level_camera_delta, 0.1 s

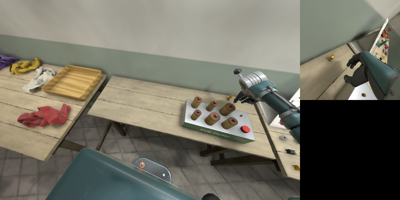R 556 521 352, -1 100 0, 99 1 14, 29, tips 15 25 124, 24 68 125, 6 69 125, -10 40 66, -22 39 60. Base. Camera 619, 0 82 57, 100 0 0

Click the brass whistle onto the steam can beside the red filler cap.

R515516548501481499501t500500500i500500500m500500500r500500500l500500500 B500500500
